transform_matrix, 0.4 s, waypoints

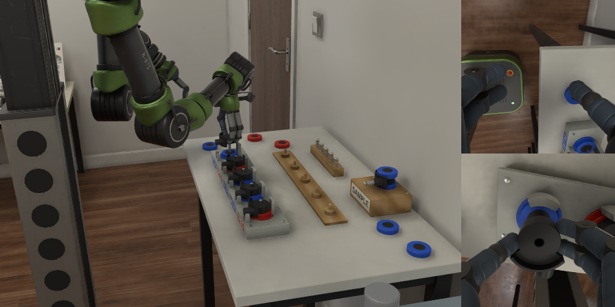R 392 192 936, 0 0 -100, 26 -96 0, 34, tips 0 -26 145, 12 25 147, -12 25 146. L 247 449 972, 14 -1 -99, 99 -8 14, 61, tips 0 40 145, 12 -39 147, -12 -39 146. Base. Camera 107 -1292 1510, 18 91 -39, 98 -20 -3
right matrix: 0.965 0.263 -0.001 0.392 0.263 -0.965 0.001 0.192 -0.001 -0.002 -1.000 0.936; gripper: 0.034; thumb: 0.000 -0.026 0.145; index: 0.012 0.025 0.147; middle: -0.012 0.025 0.146
left matrix: 0.083 0.986 0.142 0.247 0.997 -0.082 -0.014 0.449 -0.002 0.143 -0.990 0.972; gripper: 0.061; thumb: 0.000 0.040 0.145; index: 0.012 -0.039 0.147; middle: -0.012 -0.039 0.146
base: 0.000 0.000 0.000

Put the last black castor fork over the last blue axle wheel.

right matrix: 0.965 0.263 0.004 0.392 0.263 -0.965 -0.003 0.192 0.003 0.004 -1.000 0.909; gripper: 0.018; thumb: 0.000 -0.021 0.144; index: 0.012 0.021 0.146; middle: -0.012 0.022 0.146
left matrix: 0.083 0.986 0.142 0.246 0.997 -0.082 -0.014 0.449 -0.002 0.143 -0.990 0.973; gripper: 0.062
base: 0.001 0.000 0.000
